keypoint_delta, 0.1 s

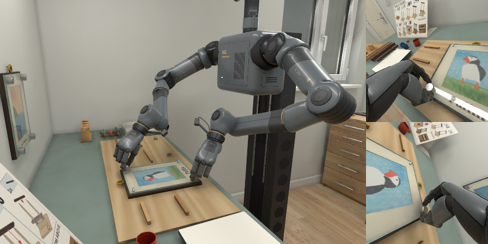R -223 380 863, -30 95 6, -44 -9 -90, 9, tips 16 29 124, 25 65 125, 6 44 75, -13 40 67. L 48 383 784, -26 95 15, 29 -7 95, 9, tips 16 -29 123, 25 -64 125, 6 -44 75, -13 -40 66. Base. Camera 425, 0 23 97, 100 0 0

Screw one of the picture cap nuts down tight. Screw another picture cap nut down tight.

R510503507472493482487493487t501504499i500496499m500500499r500500499 L512504506470493488482494495t501497500i500504499m500500499r500500501 B500500500
